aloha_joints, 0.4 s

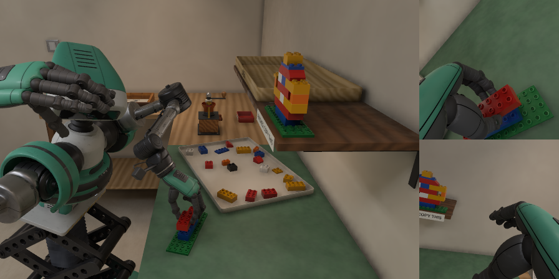R joints 13 92 74 91 105 -82 23, 404 -440 464, 58 42 -70, 80 -12 59, 96, tips 15 -12 123, 21 106 124, 4 106 125, -13 107 122, -28 104 102. L joints 133 2 -98 97 77 -81 94, 481 -147 76, 2 0 -100, -100 6 -2, 25, tips 15 -27 124, 25 -68 125, 7 -67 125, -11 -42 56, -22 -42 51. Torso joints 132. Base. Camera 683 -865 621, -17 91 -39, 98 19 1
[2.318, 0.031, -1.716, 1.692, 1.352, -1.409, 1.647, 0.26, 0.015, -0.027, 0.124, 0.025, -0.068, 0.125, 0.007, -0.067, 0.125, -0.011, -0.042, 0.056, -0.022, -0.042, 0.051, 0.223, 1.610, 1.289, 1.592, 1.838, -1.436, 0.394, 1.00, 0.015, -0.012, 0.123, 0.021, 0.106, 0.124, 0.004, 0.106, 0.125, -0.013, 0.107, 0.122, -0.028, 0.104, 0.102, 0.132, 0.000, 0.000, 0.000]

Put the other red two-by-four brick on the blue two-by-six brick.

[2.293, 0.062, -1.736, 1.750, 1.308, -1.364, 1.640, 0.11, 0.019, -0.061, 0.110, 0.022, -0.050, 0.119, 0.006, -0.049, 0.118, -0.011, -0.043, 0.056, -0.022, -0.042, 0.051, 0.223, 1.609, 1.289, 1.592, 1.838, -1.435, 0.392, 1.00, 0.015, -0.012, 0.123, 0.021, 0.106, 0.124, 0.004, 0.106, 0.125, -0.013, 0.107, 0.122, -0.028, 0.104, 0.102, 0.132, 0.000, 0.000, 0.000]
